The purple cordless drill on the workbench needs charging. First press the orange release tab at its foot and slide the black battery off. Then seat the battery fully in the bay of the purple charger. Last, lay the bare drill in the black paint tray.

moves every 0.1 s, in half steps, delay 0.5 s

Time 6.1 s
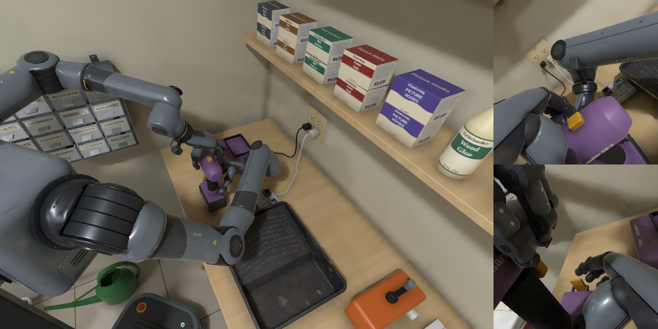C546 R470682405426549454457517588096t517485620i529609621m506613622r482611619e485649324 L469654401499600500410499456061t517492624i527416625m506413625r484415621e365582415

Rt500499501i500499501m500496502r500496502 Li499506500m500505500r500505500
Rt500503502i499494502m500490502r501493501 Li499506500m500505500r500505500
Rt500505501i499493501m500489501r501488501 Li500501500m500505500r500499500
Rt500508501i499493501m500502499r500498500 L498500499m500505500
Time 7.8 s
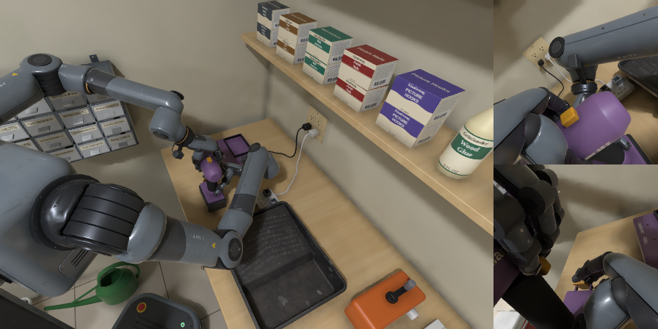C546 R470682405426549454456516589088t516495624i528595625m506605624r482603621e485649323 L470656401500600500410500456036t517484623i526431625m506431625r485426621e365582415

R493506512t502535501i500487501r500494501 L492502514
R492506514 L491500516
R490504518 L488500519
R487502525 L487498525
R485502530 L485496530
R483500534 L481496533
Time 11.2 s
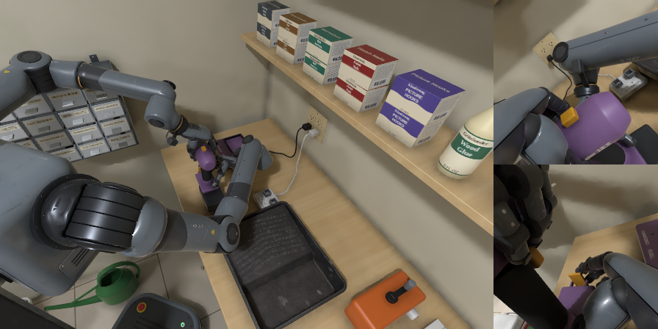C546 R465682415426549454456517588096t517484620i530610621m506611623r482610619e483647332 L464653411500600500410500456036t517484623i526431625m506431625r485426621e358581417

R556468511512498483500t500495497i501505497m500505497r500505497
R558468512512498481500t500496498i500504497m500504498r500504498
R550472506513498479500t500494497i501506496m500506496r499506496 L486486512
R539476499516496478500t500493497i501506495m500506495r499506495 L468476534
R528484490516496477500 L449464552504498495500
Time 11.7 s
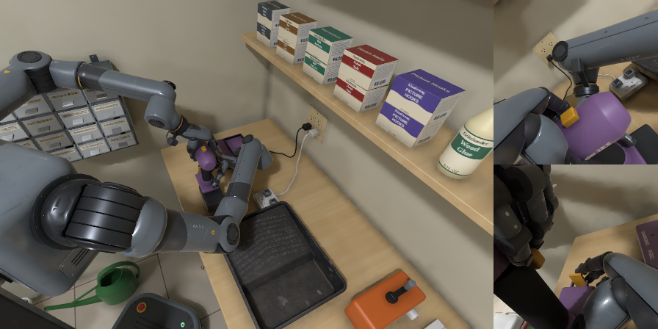C546 R467681415427552455457517589096t517482619i530611620m506613621r481612618e484646333 L464653411500600500410500456036t517484623i526431625m506431625r485426621e358581417

R516488483518498473500 L438454554507496488500
R506494476519496471500i500501500m500501500 L432444552511492479500
R499498471519496471500 L428438546516490472500t504473494m500512495r500503500
R494500469519496471500 L427436543517490470500
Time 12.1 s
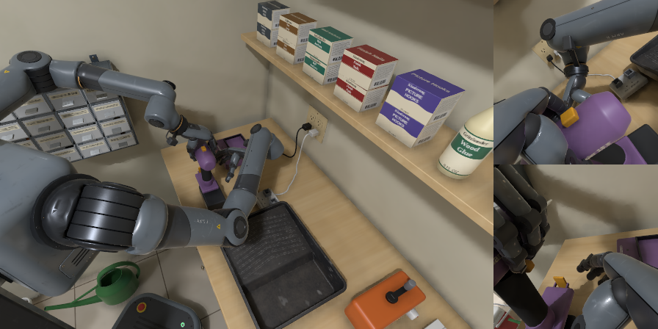C546 R480675417436565459458515589096t517477617i530617616m506618618r481618614e489642333 L463652413500600500410500456036t517484623i526431625m506431625r485426621e354581418

R487502469521496472500 L427436545517490470500
R479504467521496472500t500497498i500502499m500502499r500502499 L447452534513492479500
R468506467519496471500t500496498i500501500m500500499r500501500 L474476515t502472494r500503499
R462508466519496471500t500496495i500503497m500503497r500503498 L496492498501500498500
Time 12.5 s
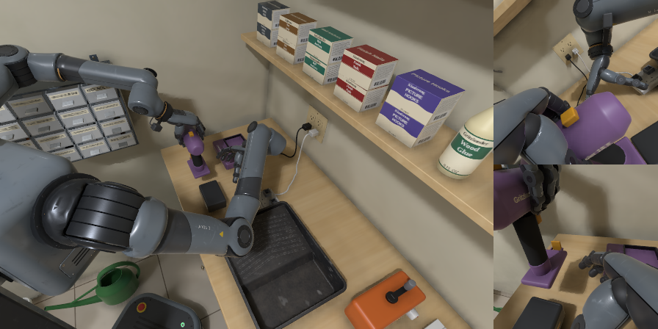C546 R484674414455583469458511590096t517474616i531621614m506622615r480621611e491644323 L449641427515599509414517452036t517484623i525431625m506431625r485427621e334576418

R458510465519496471500t500498497i500500499m500500499r500501500
R452512464519496471500t500497496i500504497m500504497r500504497
R446510464521496472500t500498497
R455506472516496478500i500503498m500503498
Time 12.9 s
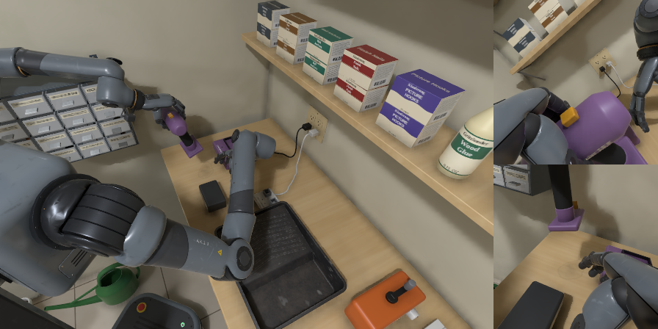C546 R481675408472594480457507590096t517472615i531622614m506623615r480622611e490647310 L438633434529594518421534450036t518484623i525432625m506432625r485428621e318575415

hold
L501494498
hold
hold
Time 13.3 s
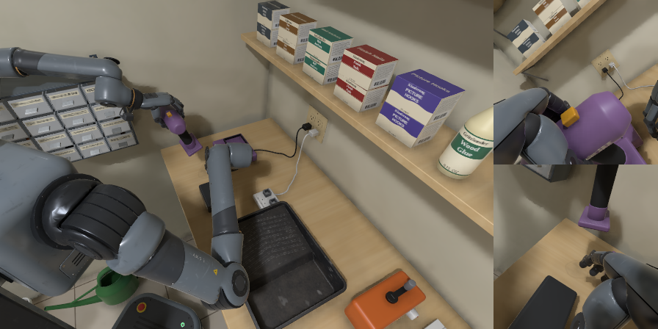C546 R472678402494600493456504590096t517468610i531624611m506625612r480626609e486649296 L439633434529594518420534450036t518484623i525432625m506432625r485428621e318575415

hold
L495490496
R498498495
hold
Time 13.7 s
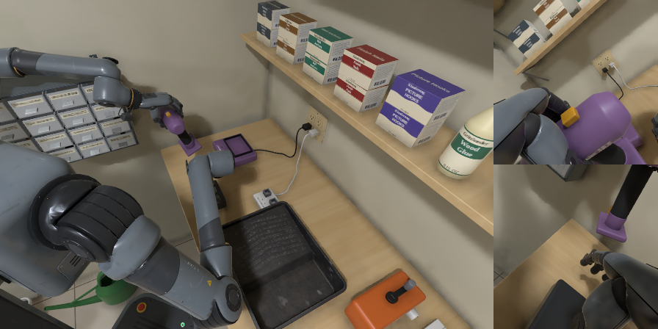C546 R468679400501600498455502589096t517467609i531626610m506627611r480627608e485649293 L438633434529594518421534450036t518484623i525432625m506432625r485428621e318575415

R499498497 Lt501472494
hold
hold
R496520494500506500500t500500501i500498501r500499501
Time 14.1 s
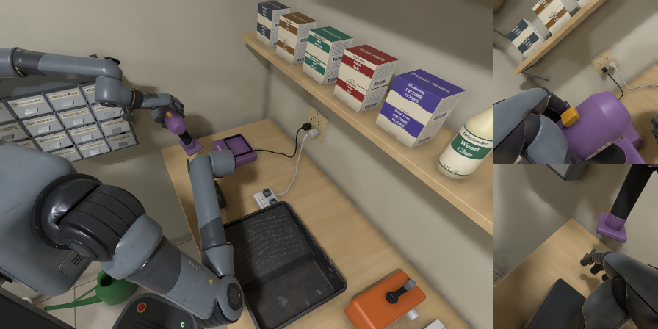C546 R468679400501600498455502589096t517467609i531626610m506627611r480627608e485649293 L438633434529594518421534450036t518484623i525432625m506432625r485428621e318575415

R492538492500512500500t500502502i500497502m500497502r500497502
R492542492t500502501i500498501m500499500
R496536494501504498500t500506504i500496503m500497502r500496503
R498534495t500502503m500497503
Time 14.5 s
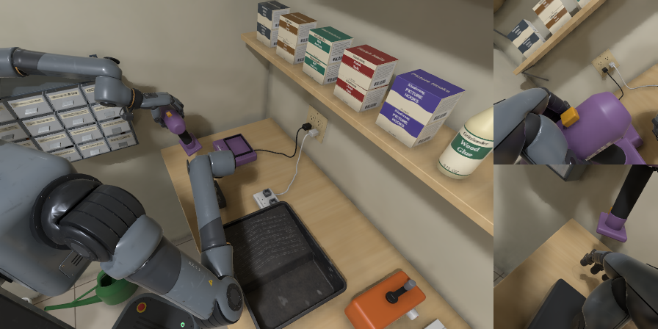C546 R468679399501600498455502589096t517467609i531626610m506627611r480627608e485649293 L439633434529594518421534450036t517485623i525432625m506432625r485428621e318575415

R497528497502502501500t500503504i500499501m500499501
R499516497t499508505i500495502m500497501
Rt500499500i500500501m500499501
Rt500501500i500498501m500499501
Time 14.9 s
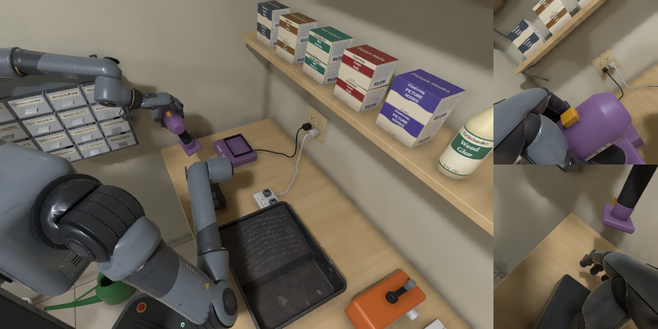C546 R467686399501600498460502592096t517469611i531624611m506625612r480624609e482651290 L438633434529594518421534450036t517485623i525432625m506432625r485428621e318575415

Rt500494497i500501500m500500501r500497502
Rt500502501i499495504m500496504r501495504
Rt500502501i500497503r501495504
Ri499495504m500495504r501495504
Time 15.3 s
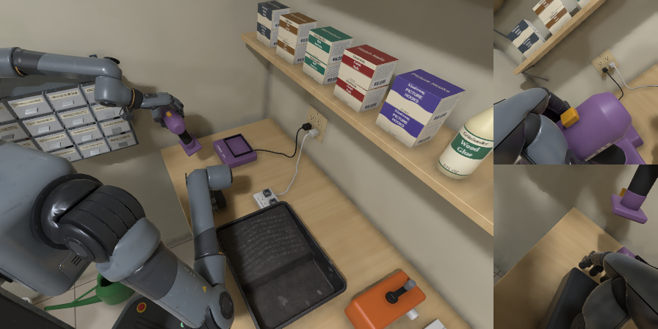C546 R467691398500600498462502592096t517476616i531619614m506622614r480622611e480652289 L439633434529594518421534450036t517485623i525432625m506432625r485428621e318575415

Ri500499500m500494504r500500499
Rt500501500m500494503
Rt500503501i500501499m500493504r500501499
Rt500504502m500499500
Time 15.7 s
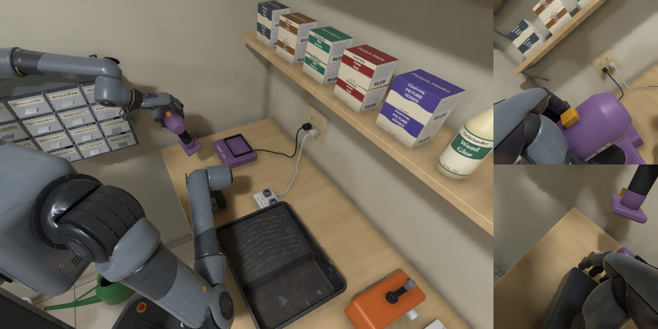C546 R467691399500600498462502592096t517474616i530618617m506619618r481619615e480652289 L439633434529594518421534450036t517485623i525432625m506432625r485428621e318575415

Rt500504502
hold
Rt500501500r500500499
hold
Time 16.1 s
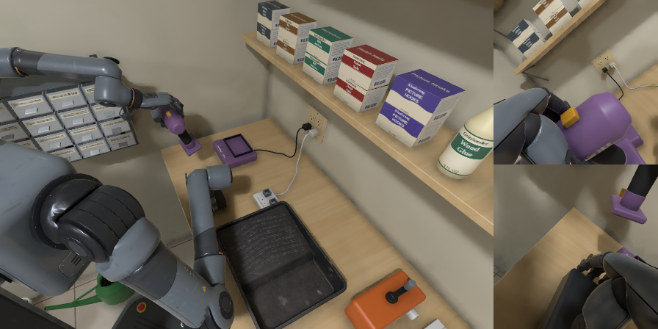C546 R467691399500600498462502592096t517476617i530617617m506615621r481618614e480652289 L438633434529594518421534450036t517485623i525432625m506432625r485428621e318575415

hold
Rt500503502r500501500
Rt500504502r500502500
Rt500502501
Rt500497499i500496502m500498501r500499500
Rt500508502i499490504m500494501r500496502
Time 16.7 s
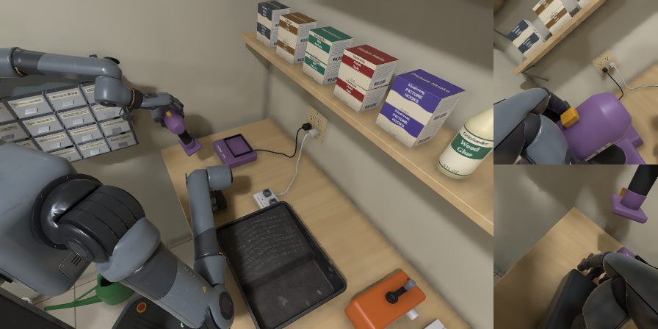C546 R467691398500600498462502592096t517481618i530618617m506615621r481618614e480652289 L439633434529594518421534450036t517485623i525432625m506432625r485428621e318575415

Rt500521505i499485505m500491502r500495502
Rt500525506i499485505m500490502
Rt500526505i499484505m500488503r500497501
Rt500526504i499484505
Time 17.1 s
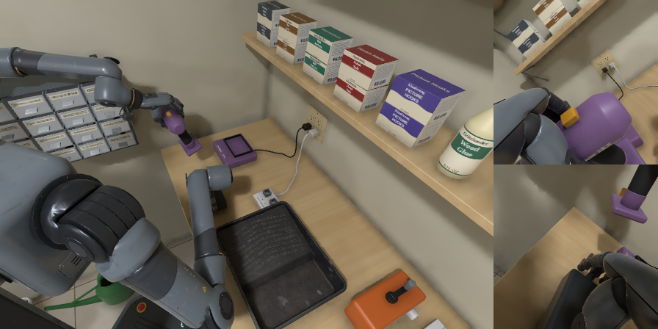C546 R467691398500600498462502592096t517482619i530617617m506614621r481619614e480652289 L439633434529594518421534450036t517485623i525432625m506432625r485428621e318575415

Ri499484505
Ri499485505
hold
hold
hold
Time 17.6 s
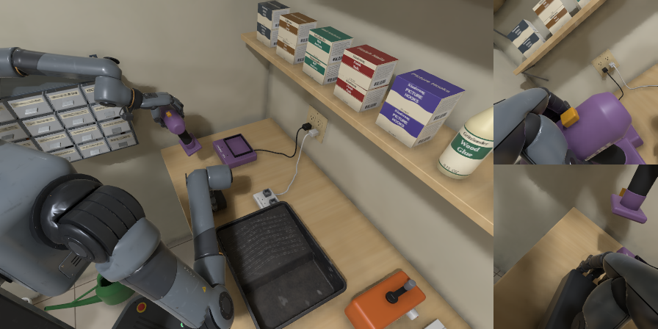C546 R467691398500600498462502592096t517485620i530611620m506612622r481614616e480652289 L439633434529594518421534450036t517485623i525432625m506432625r485428621e318575415

hold
R500502500
Rt502525504i499484505
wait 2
R509474504
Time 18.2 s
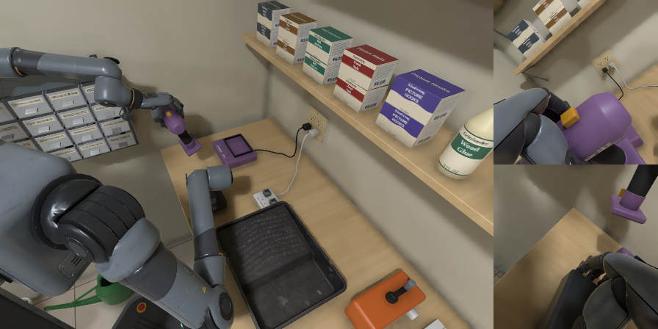C546 R467691398500600499462501592096t516486620i530612620m506612622r481614616e480652289 L439633434529594518421534450036t517485623i525432625m506432625r485428621e318575415

R518448508e514494517
R521430511i499483505m500487503r500498501
R518432508
R510454502
R503482499
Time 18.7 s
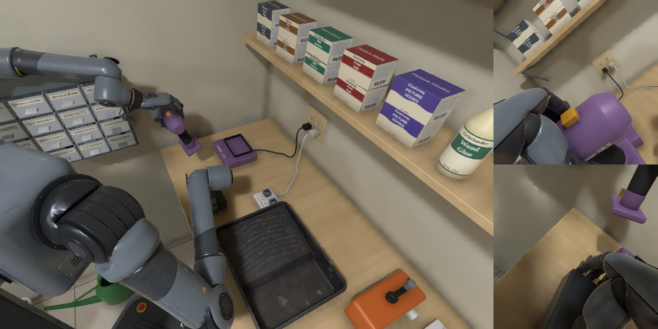C546 R468689398500600498461502592096t517486621i530612620m506613622r481614616e481651289 L439633434529594518421534450036t517485623i525432625m506432625r485428621e318575415

hold
hold
R529492528
R559488556500498500500
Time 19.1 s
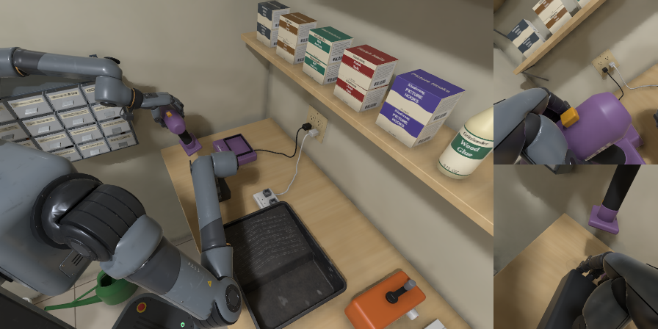C546 R472677401500600498461502592096t517486621i530612620m506613622r481614616e485649293 L439633434529594518421534450036t517485623i525432625m506432625r485428621e318575415

R574486571t500524504i499484505m500487502r500497501
R573486573501498498500
R567486572501498498500
R560486569503498499500
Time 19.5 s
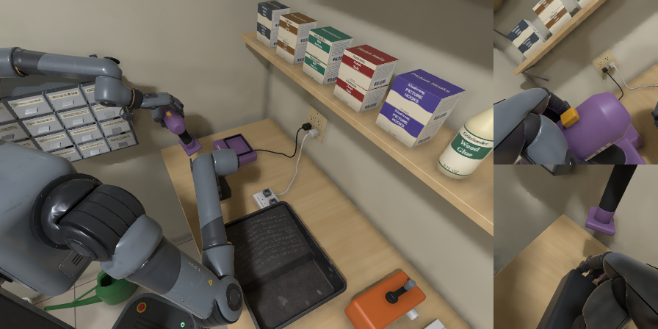C546 R474677403500600498461502592096t518486621i530612620m506612623r481614616e486649296 L439633434529594518421534450036t517485623i525432625m506432625r485428621e318575415

R547488568503498499500 Lt503472494m500512494r499502500
R535490571
R521492574501498498500
R507496575t500525504i500484505m500488502r500498501 Lr499503500
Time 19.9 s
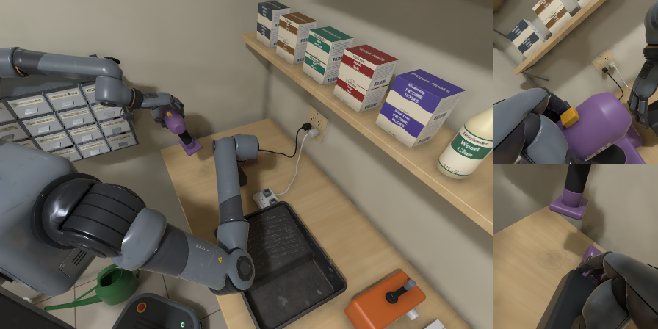C546 R490675419500600497460503591096t518486621i530612620m506612622r481614616e492645312 L439633435529594518421534450036t517485623i525432625m506432625r485428621e318575415

R493498577i500484505r500498501
R480500578503498499500i500485505r500498501
R473498578i500484505r500497501 Lr499503499
R472500577i500484505
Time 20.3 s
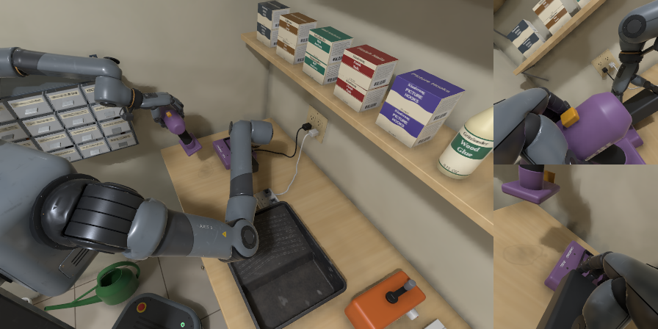C546 R498674434500600497458503591096t517486620i530612620m506612623r481614616e494639329 L439633434529594518421534450036t517485623i525432625m506432624r485428621e318575415

R469500578i500484505r500497502
R471502573502498496500i500484505r500497501
R480498546i500484505r500496502
Ri500485505r500496502
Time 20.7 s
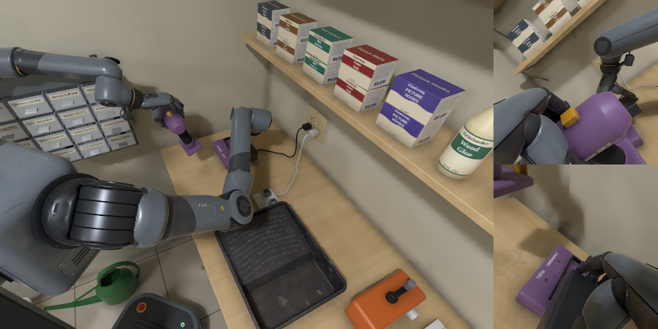C546 R496675451500600497457502590096t517486620i530612620m506612623r481614616e489634346 L439633434529594518421534450036t517485623i525432625m506432624r485428621e318575415

R499496497503500499500i500485505r500496502
Ri500484505r500495502
Ri500484504r500495502
Ri500484504r500495502
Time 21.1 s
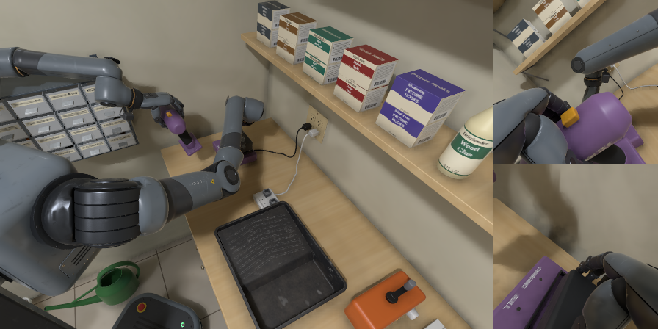C546 R491676466500600497456503590096t517486620i530612620m506612623r481613617e481625361 L439633435529594518421534450036t517485623i525432625m506432624r485428621e318575415

Ri500485504r500495502
R494494498i500485505r500495502
R494492498i500485505r500495502
Rt500526504i500485505r500495502
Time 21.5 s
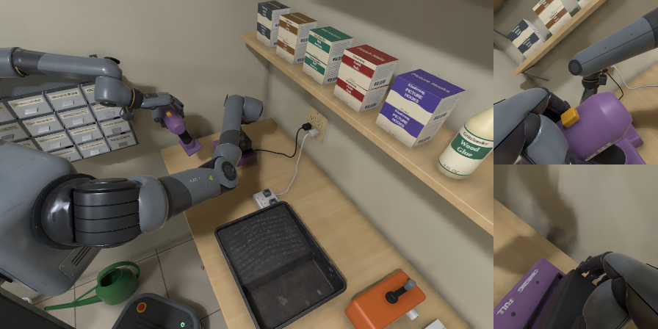C546 R491676466501600498456502590096t517485620i530612620m506612623r481613617e481625361 L439633434529594518420534450036t517485623i525432625m506432624r485428621e318575415

Ri500485505r500495502
Ri500485505r500495502
Ri500485504r500494502
R496496498500502500500i500485504r500494502
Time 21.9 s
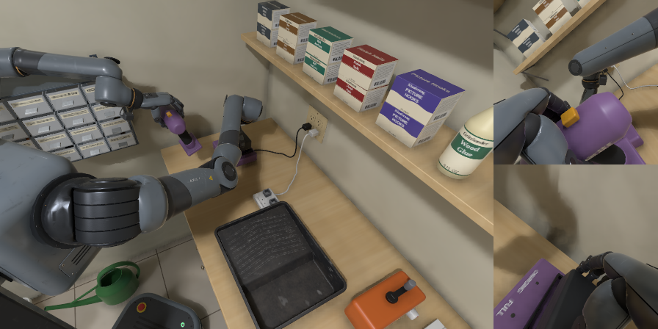C546 R491676467501600498456502590096t517485620i530612620m506612623r481613618e481626361 L439633435529594518421534450036t517485623i525432625m506432624r485428621e318575415

R492498499500504500500i500485504r500494502
R492502499501504498500i500485505r499495502
R494506498i500485505r499495502
R499512497i500485505r499495502
R499516497i500485505r499494502
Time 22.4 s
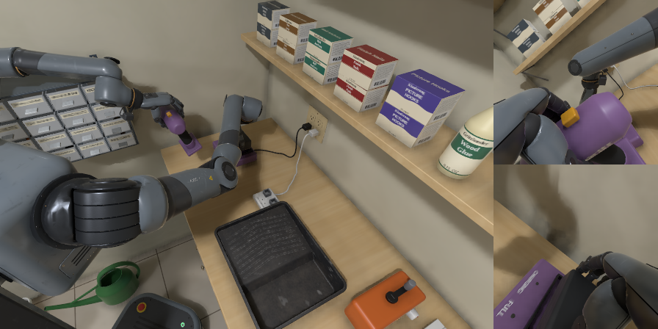C546 R491676467501600498456502590096t517485620i530612620m506612623r481613618e481625361 L439633435529594518421534450036t517485623i525432625m506432624r485428621e318575415

R499516497i500485504r499494502
R499512497i500484504r499494502
R500508496i500485504r499495502
Ri500485505r499495502
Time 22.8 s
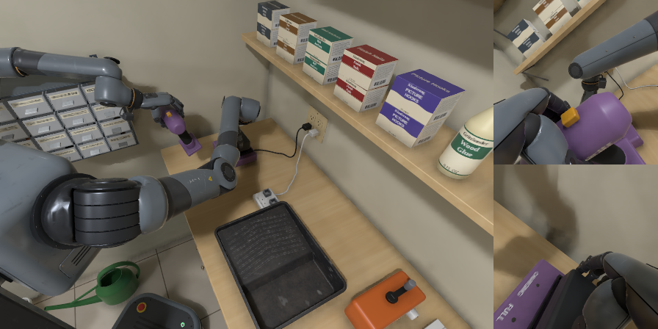C546 R489677467501600498458502591096t517486620i530612620m506612623r481613618e480626361 L439633434529594518421534450036t517485623i525432625m506432624r485428621e318575415

Ri500485505r499495502
Ri500485505r499495502
Ri500485505r499495502
R499508497497502501500t500513503i500492503m500494501r500497501
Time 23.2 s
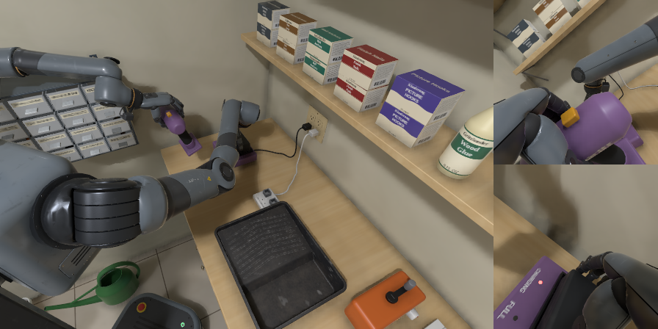C546 R489680467501600499458502591096t517485620i530612620m506612623r481613618e479627361 L438633434529594518421534450036t517485623i525432625m506432624r485428621e318575415

Rt500499500i500499500m500499500r500499500
Ri500501499m500501499r500501499
Rt500499499i500502499m500502499r500502499
Rt500500499i500502499m500502499r500503498
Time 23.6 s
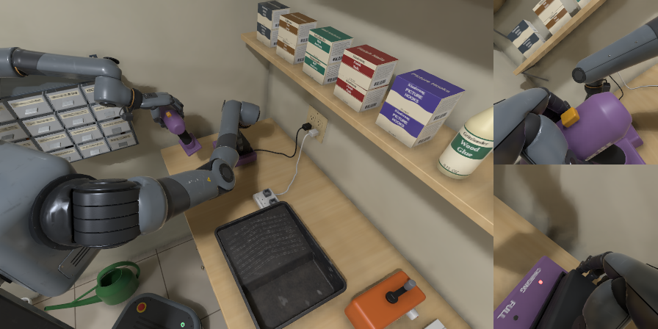C546 R489680467501600499458501591096t517486620i530612620m506612623r481613618e479627361 L439633434529594518421534450036t517485623i525432625m506432624r485428621e318575415

Rt500499498i500502498m500503498r500503498
Rt500490496i501508493m500508494r499507495
Rt500489496i501509493 Lt502472495m500511495r499503500
Ri501506496r500503497 Lr499503500
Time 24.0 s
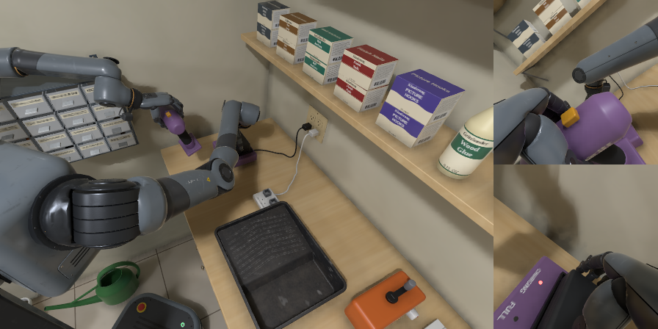C546 R489681467501600499459501591096t517482619i530614619m506614622r481614617e479627361 L438633434529594518421534450036t517485623i525432625m506432624r485428621e318575415

Ri500500501 Lr499503499
R501480498499498502500 Lr499503499
R501450498497496507500i500498502 Lr499503499
R499430497495496513500i500499500m500499500r500499501 Lr499502500
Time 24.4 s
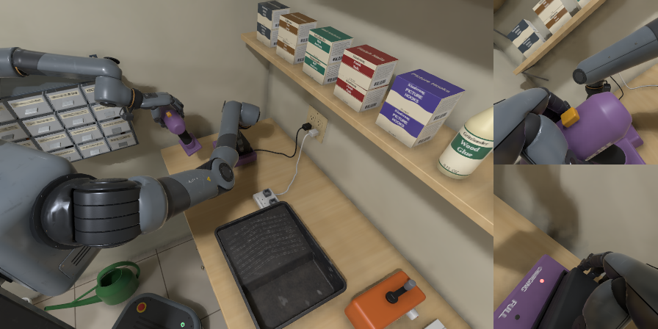C546 R489682467501600498459502591096t517476617i531619614m506619617r481620613e479627361 L439633434529594518421534450036t517485623i525432625m506432624r485428621e318575415

R494430493492496514500t500503502i500498501m500497501 Lr499502500
R485440485488496519500t500501500i500497502m500497502 Lr499503500
R473452477486496529500t500503500i500496503m500495503r500496503 Lr499503499
R466462473484498532500t500507503i499492506m500496504 Lr499503499
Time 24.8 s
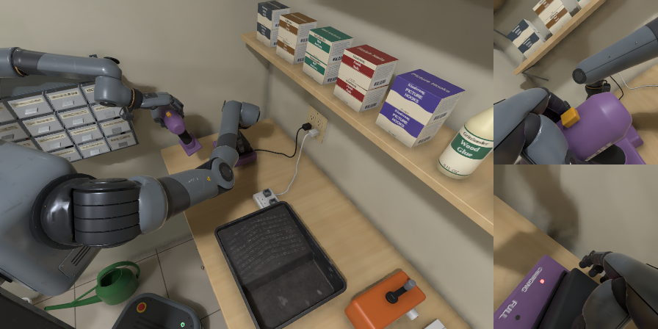C546 R490679467499600498458502591096t517472615i531622614m506622615r481621611e480625362 L439633434529594518421534450036t517485623i525433625m506432624r485428621e318575415

R462468471481498533500t500508503i500496503m500496503r500496503 Lr499503499
R461468468481496533500t500510504i499495503m500492505r501492505 Lr499503499
R459468468481496533500t500507503i499494503m500494503r501490506 Lr499503500
R459468469482498532500t500505503i499489506m500491504r501488504 Lr499502500
